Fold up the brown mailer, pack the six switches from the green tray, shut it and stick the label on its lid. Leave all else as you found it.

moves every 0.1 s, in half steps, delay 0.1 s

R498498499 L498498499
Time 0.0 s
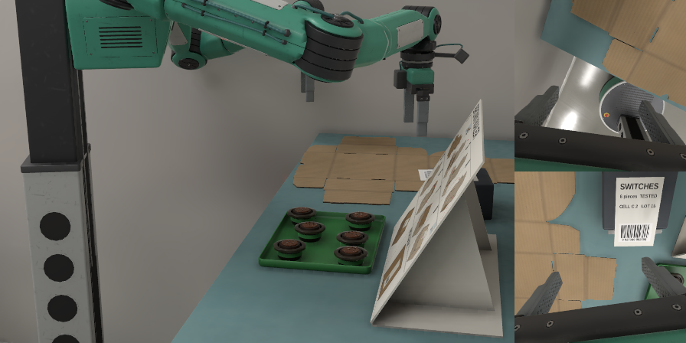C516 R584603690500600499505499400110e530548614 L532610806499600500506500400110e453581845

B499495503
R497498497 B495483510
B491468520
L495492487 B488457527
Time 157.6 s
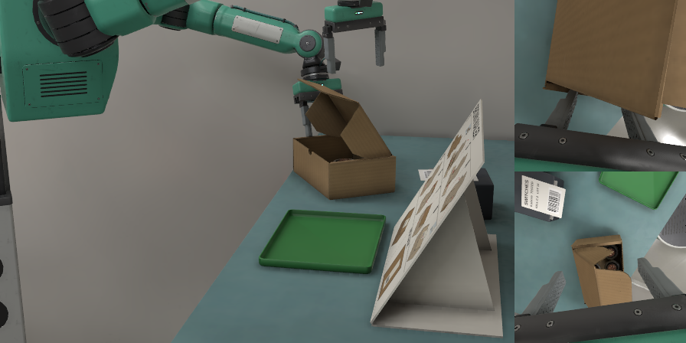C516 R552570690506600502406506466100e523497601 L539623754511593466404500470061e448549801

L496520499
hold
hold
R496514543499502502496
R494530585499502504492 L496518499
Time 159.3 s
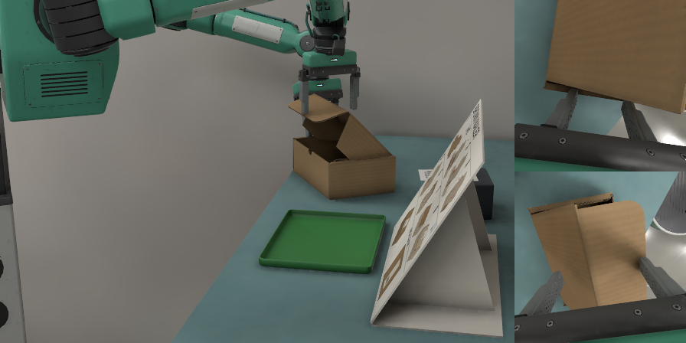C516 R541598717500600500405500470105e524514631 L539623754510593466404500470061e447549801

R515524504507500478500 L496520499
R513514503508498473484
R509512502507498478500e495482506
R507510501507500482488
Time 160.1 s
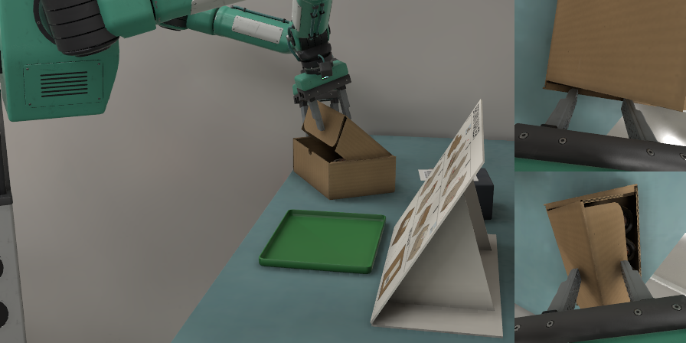C516 R544606718528596509409529471055e523510632 L539623754511593466404500470061e447549801

R492516497501500496500
R491528495502500494500
R488532496502498494500
R489528494501498496495
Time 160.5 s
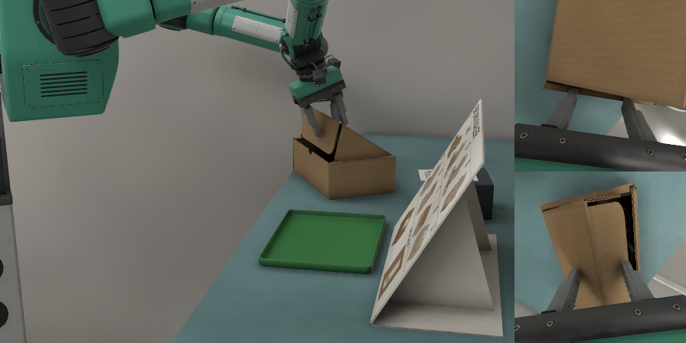C516 R542610718532594511410534471057e523510633 L539623754511593466405500470061e448549801

R487524494
R485522493499500502500
R488514493
hold
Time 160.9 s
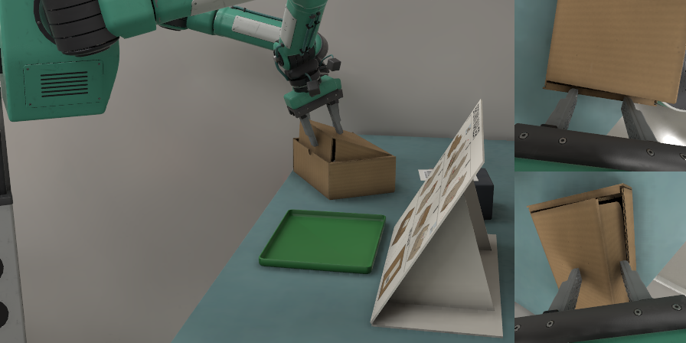C516 R540614717534593511411536471054e523512634 L539623754510593466404500470061e447549801

hold
hold
R485506493497500508517
R472514488496502512500
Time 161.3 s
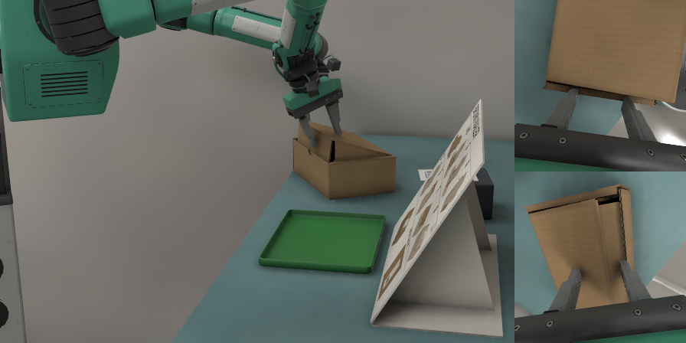C516 R539615717533594511411535471053e523512634 L539623754511593466404500470061e447549801

R472520488496502512500
R481524492496500512500 L496514499
R485524493497500510500 L496496499504500501500
R487522494498500509500 L494472501504500501496
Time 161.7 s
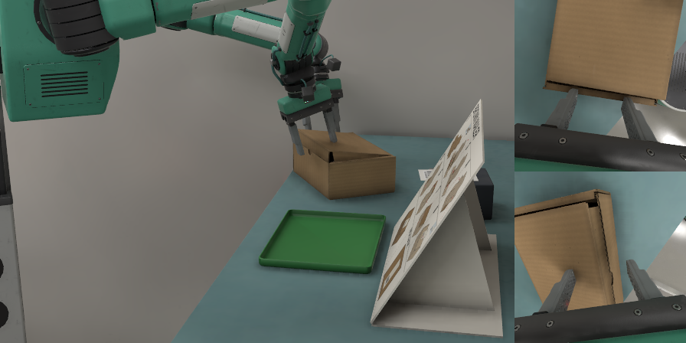C516 R534619715525596508408526471071e524515633 L539623755510594466404500470061e447549801

R489518494 L488448508508500499500
R492512497499500502500 L478440521514498496489
R494512498 L463448537517496491500e462456531
R497512498e499512507 L452456554522496489492
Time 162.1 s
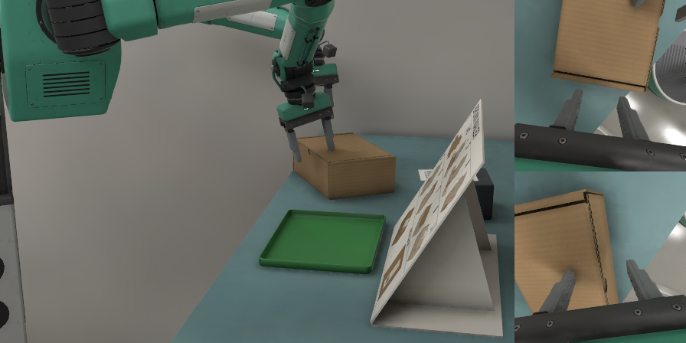C516 R533623715522597507407523471071e524518634 L536613758512596474405504470048e444543805

Re499504504 L450458563522496489500
R498506496 L454464558522496489500
L473478534515496494500
L491492508
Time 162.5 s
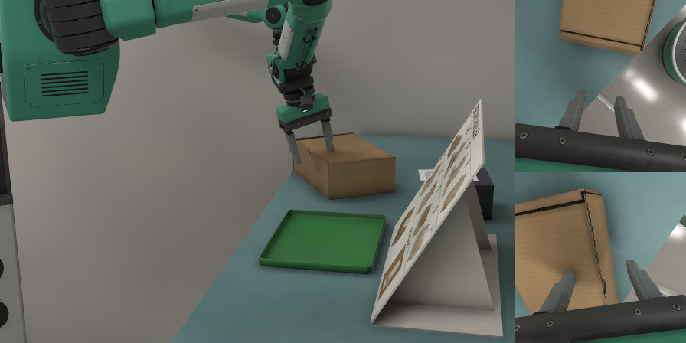C516 R533624715523597507407524471071e524518635 L526606770521597488407516468040e431535813

hold
hold
hold
hold
hold
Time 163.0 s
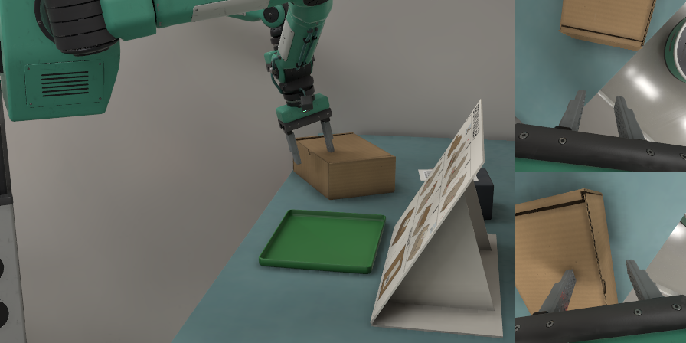C516 R533624715523597507407524471071e524517635 L525605772521597491407517468040e430534814

L500500497
hold
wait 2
R500472497
R503440492500502500493
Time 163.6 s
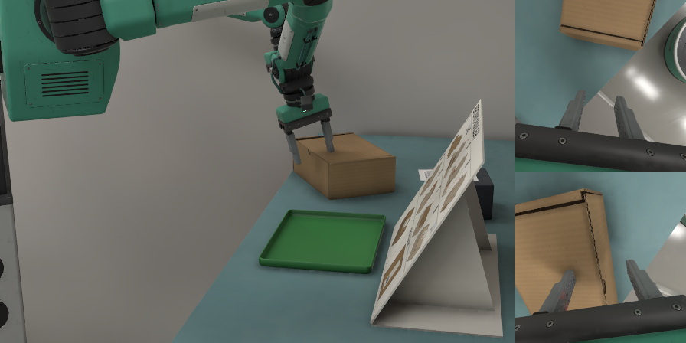C516 R533624715523597507407524471071e524517635 L525605772521597490407517468040e430534814

R523432475502506488500
R542446454501512476492
R557468438503518464500e505482465
R567488428504522460491e516520451
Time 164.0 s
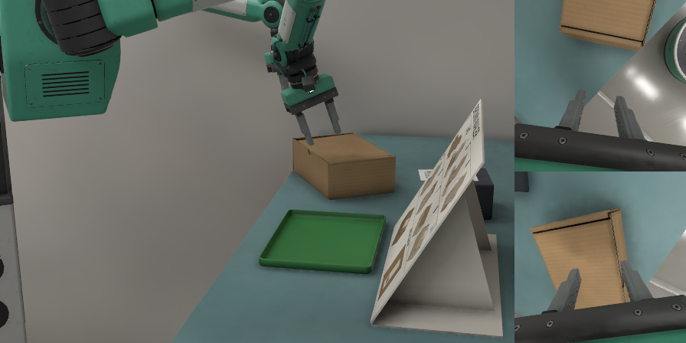C516 R538612710532594506409533475056e523508629 L526605772521597490407517468040e430534814

R573496425504522457500e520542447
R574496423503522454492e515540458
R573496425503524454500e514544457
R570494425505524455491e511544467
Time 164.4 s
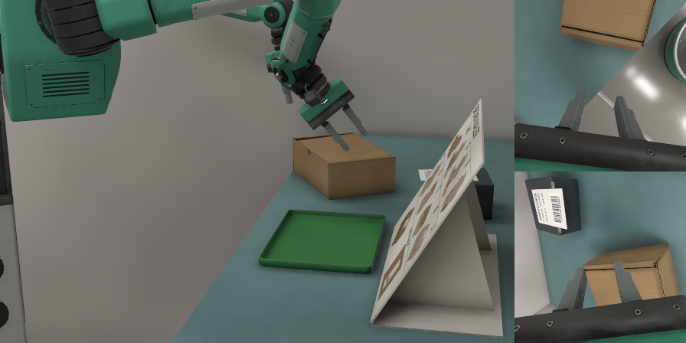C516 R556610692565576500424565493039e527513618 L526605772521597490407517468040e430534814

R571496424503522454500
R566494430504520457500
R539496457503512474500
R512498484500504490500
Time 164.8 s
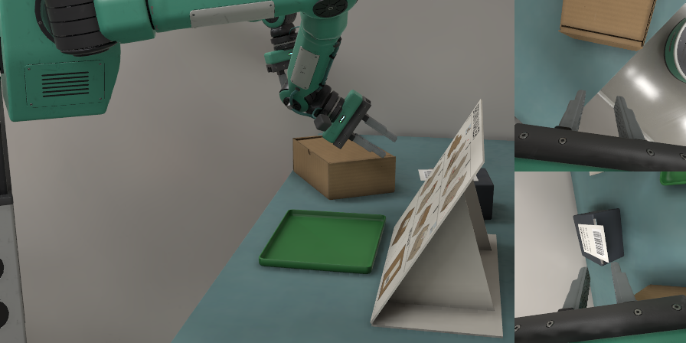C516 R569609678583555490446584505030e528520612 L526605772521597490407517468040e430534814

hold
R497498498
hold
hold
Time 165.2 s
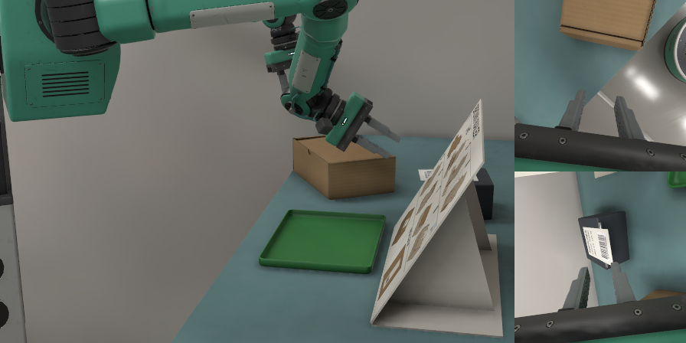C516 R571609676585551489449586506030e529521611 L525605772521597490407517468040e430534814

hold
R497498498
hold
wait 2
R514526496499500492500
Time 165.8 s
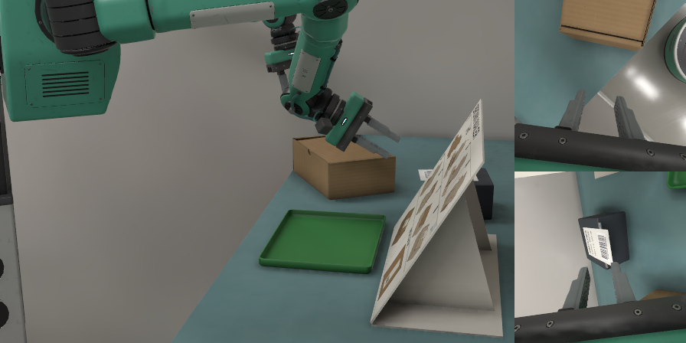C516 R571609676585551489449586506030e529521611 L526605772521597490407517468040e430534814

R529554495498500483500
R535562495499500482500
R537550496501498483500 L500498497
R539530493499498489500
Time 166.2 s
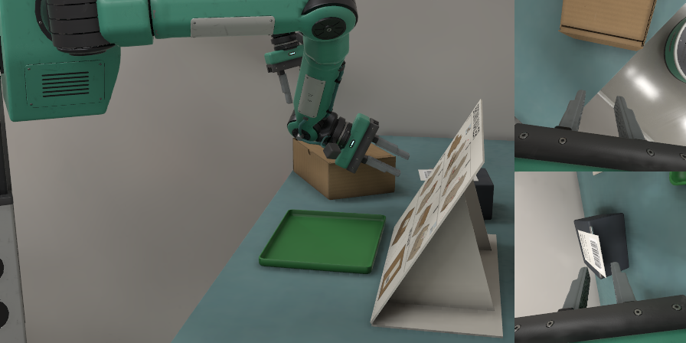C516 R578619675590541488459591505030e529530615 L526605772521597490407517468040e430534814

R537512491501500496496e498514512
R533500493501500498500e499500504
R527496496
R515494497
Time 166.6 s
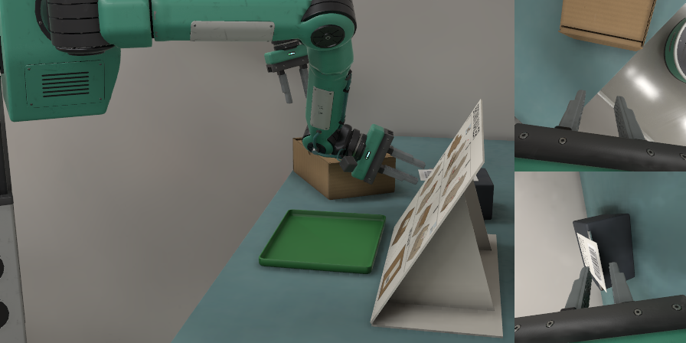C516 R586622674592538489463593505026e529534617 L526605772521597490407517468040e430534814

R502496497
hold
R498498496500500500474
hold
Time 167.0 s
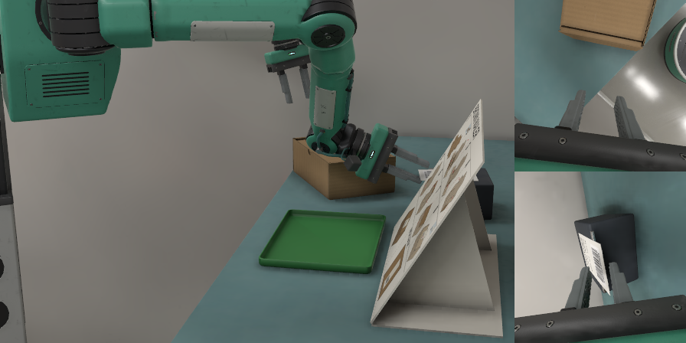C516 R587622674592538489463593505026e529533617 L526605772521597490407517468040e430534814

R498498499
hold
R496508499
R496496499
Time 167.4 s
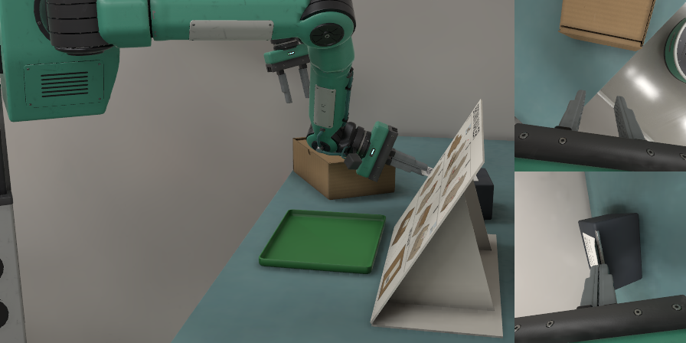C516 R588620674593536488464593504000e529533617 L525605771521597490407517468040e430534814

R493482499
R493464499
R493454499
R495446496
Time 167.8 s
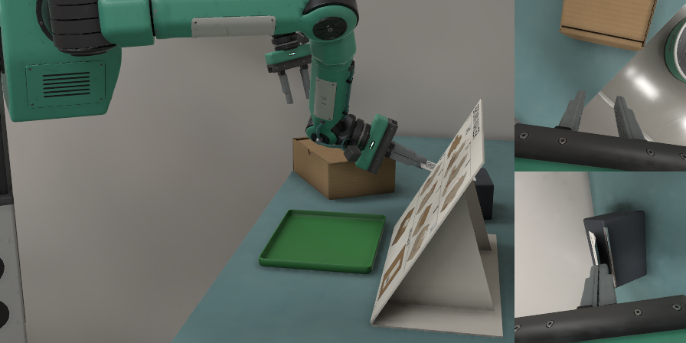C516 R587615674592538489463593504000e529530616 L526605772521597490407517468040e430534814

R495440496
R488430498
R482430501e495450493
R486454499e497468495
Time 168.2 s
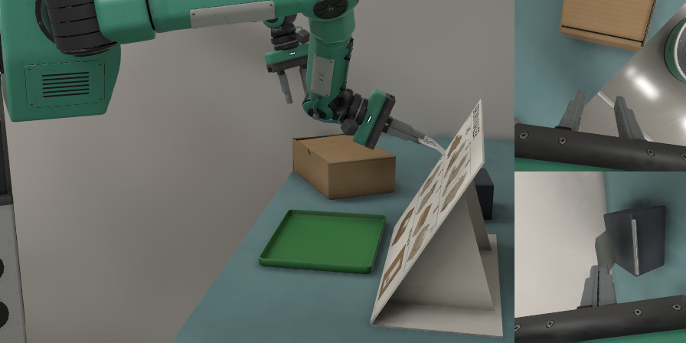C516 R585604674592538489462593505000e529521612 L526605772521597490407517468040e430534814

R494484498e499492502
Re500504503
hold
R495498503500498500500 L502498494500500500496
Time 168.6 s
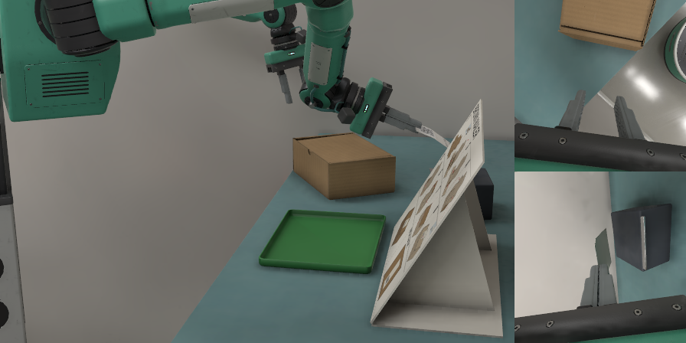C516 R584598675592538489462593505000e528516611 L526605772521597490407517468040e430534814

R467498532500490500500 L516498477502500504500
R437500563501482498500 L535500459505502509495
R426502577501478498500 L544500451506502512500
R426504577500478500500e493504553 L545500449504500511495
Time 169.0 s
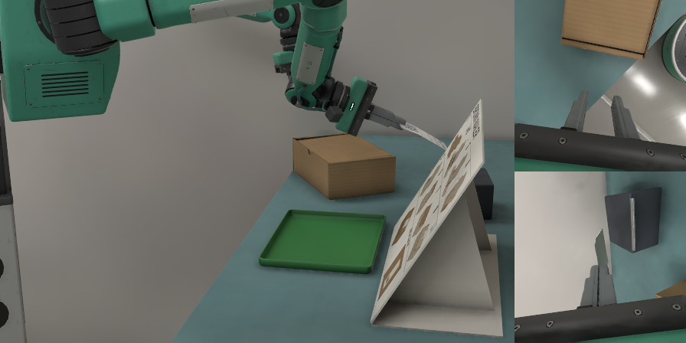C516 R575598684593537498463593501000e528516614 L531606766516598492406513469032e437534810

R426502577500478500500e491502557 L544500451505500509500
R425500578500478500500e490508558 L541500451507500511496
R422500579500478500500e489510555 L543498450507500511500
R422502579500478500500e488510554 L544500451505502509496
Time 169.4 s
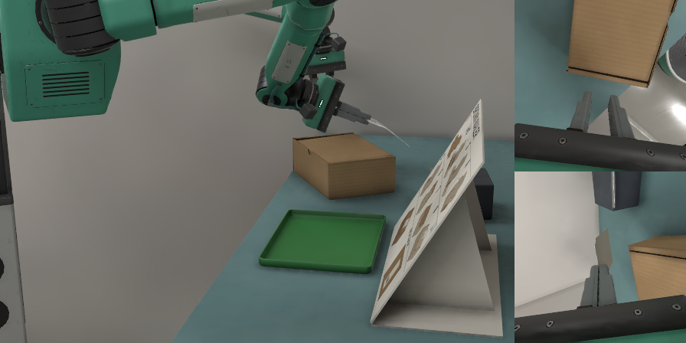C516 R559599702592537513463593495000e526517626 L541606755508600496405506469023e452534799

R425502578500476500500e485510554 L544502451505502509500
R431502573501478498500e483508553 L540500453505500509500
R458500543501488498500 L524498470503500505500
R484498513500496500500
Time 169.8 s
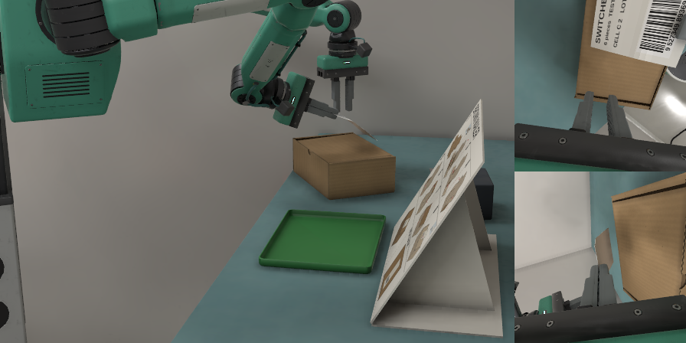C516 R544600719589537527465593489000e523518639 L551607745500600500404500470019e466534786

hold
hold
hold
hold
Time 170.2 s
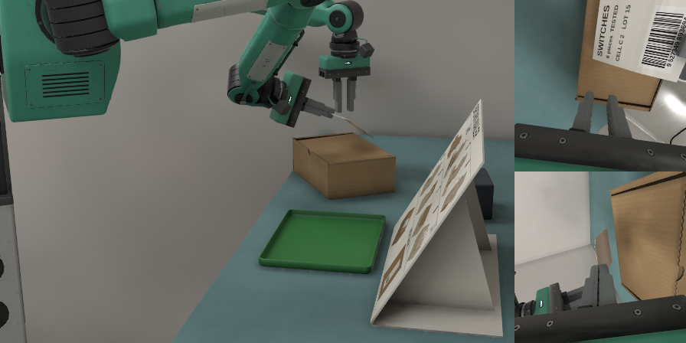C516 R543600719589537528465593488000e522518640 L551607745500600500404500471019e467535784

R498518496 L507506462
R497538498502500501500 L513514429e538510449
R497540495 L517518414502500501500e537510440
R497532495501498498500 L517518421e539514439
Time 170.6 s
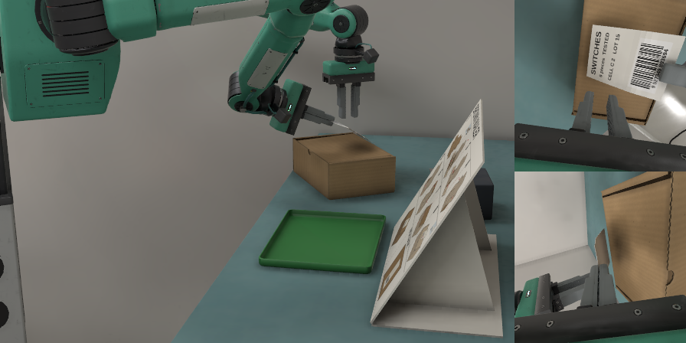C516 R543605719588538528464593489000e522522641 L553609736500600500404500471019e471535779

R491528495501500496500 L510530439500498500500
R485526496502500494500 L504542463
R487526497503500492500 L501550483
R487528497503500492500 L500548497
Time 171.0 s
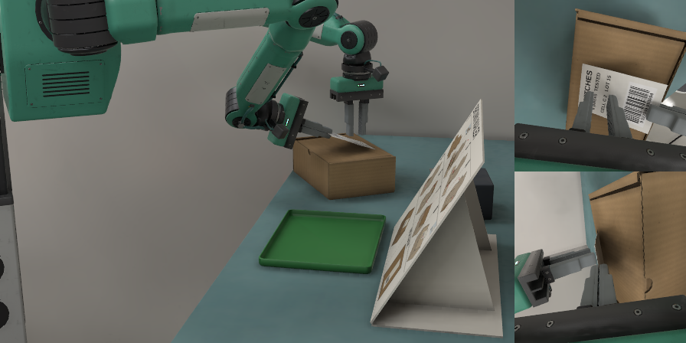C516 R542612718589534529467594490000e522528643 L556617724499600500405499470019e476540770

R488528496502500491500e488520528 L498534499
R491524495502500491500e484512536 L498516499e501514493
R494512498502500494500e490506523 L498514499e503506490
L498514499
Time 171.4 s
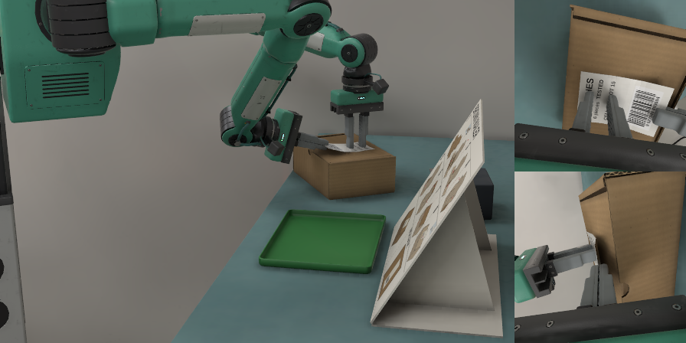C516 R540618718591528529473596492000e519533648 L556623724500600500405499470019e477544768

L498516499
R497496498500500500514
R498492499
R495490496
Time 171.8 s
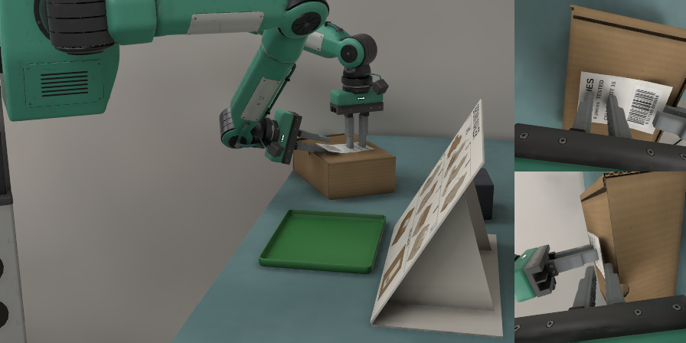C516 R540618718592527529474596492013e519533650 L556623724500600500405500470019e477544768

R482488493
R469486488
R458486485
R452484483502500501509 L494512498
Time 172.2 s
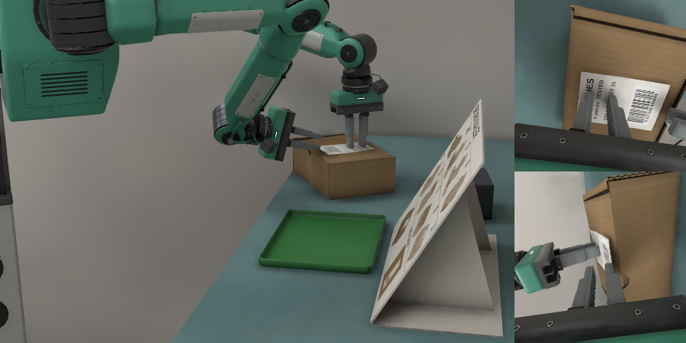C516 R536616717592527529474596492014e519531649 L556623724500600500405501470019e477544768

R444478481 L488496496
R436474477500500500515 L476478491
R429470477 L457476486
R431470478e490492515 L440486483
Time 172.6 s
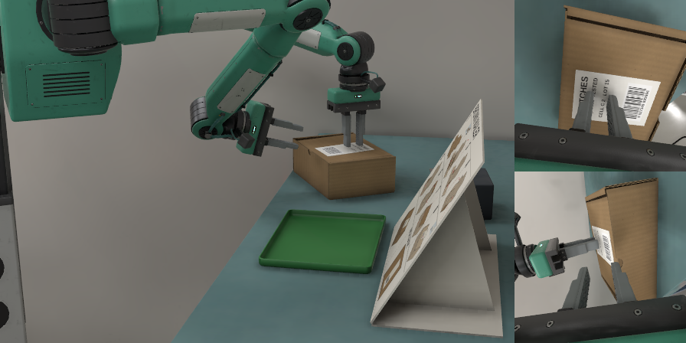C516 R524612713591528530473596492030e518530650 L554622723500600500405500470019e476543770

R457480486 L442504482
R487494494 L457516486e494502511
L478518493e499504502
L495512496
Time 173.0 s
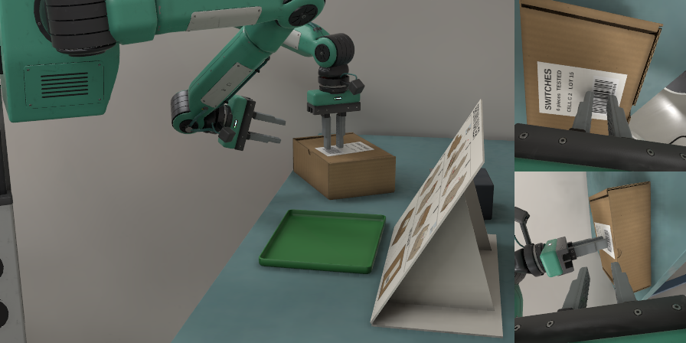C516 R515607710591528530474596492030e517529653 L542622720500600500405500470019e472541776

L497512498
L497510498
L498512499
hold
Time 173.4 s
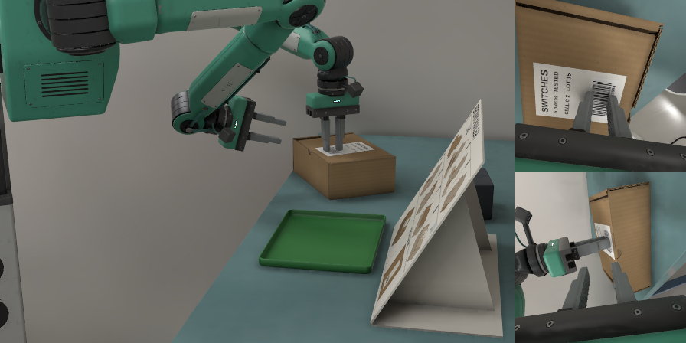C516 R515608710591528530474596492030e517529653 L542623720501600500405501470019e472542776

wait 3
R500498500
hold
R500500500
hold
L497512498
